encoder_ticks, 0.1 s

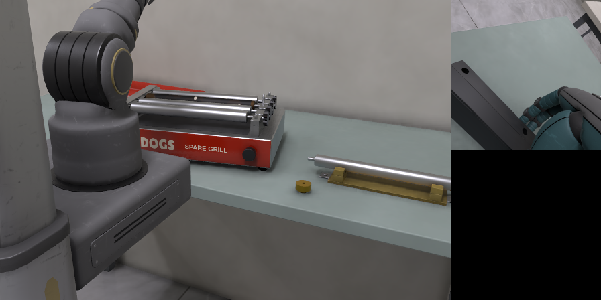R joints -11 55 35 77 -12 47 -63, 447 317 42, 6 -28 -96, -20 94 -28, 32, tips 12 17 104, 18 61 105, 4 61 105. Torso joints 543. Base. Camera -446 -456 398, 84 40 -36, 43 -90 1
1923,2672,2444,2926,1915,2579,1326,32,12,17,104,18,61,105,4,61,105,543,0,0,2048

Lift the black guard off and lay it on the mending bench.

1902,2685,2426,2919,1901,2565,1343,17,13,32,101,18,52,103,4,55,104,543,0,0,2048
